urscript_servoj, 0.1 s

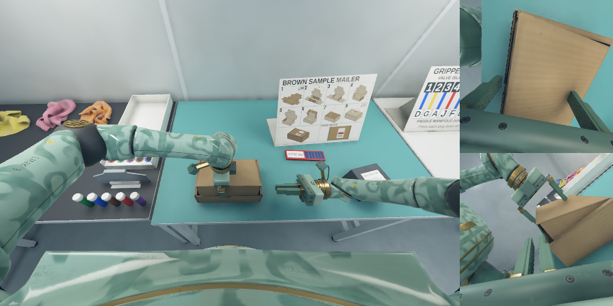R joints 53 48 -114 73 -141 -81 78, 331 -168 121, 0 100 0, 88 0 -48, 9. L joints 68 16 -101 96 86 -90 25, 376 26 103, 8 0 -100, 100 2 8, 110. Torso joints 490. Base. Head 0 55. Camera 98 0 667, 57 0 -82, 0 -100 0
servoj([0.9163, 0.8407, -1.9831, 1.2782, -2.4528, -1.4076, 1.3565]) # right
rq_move(233) # right
servoj([1.1916, 0.2779, -1.7684, 1.6799, 1.5073, -1.5713, 0.4359]) # left
rq_move(0) # left
set_torso([0.490])
set_base([0.000, 0.000, 0.0000])
set_head([0.0014, 0.9600])

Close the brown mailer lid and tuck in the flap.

servoj([1.1754, 0.2691, -1.7626, 1.6374, 1.5516, -1.5601, 0.3883]) # left
set_base([0.000, 0.000, -0.0002])
set_head([0.0026, 0.9593])
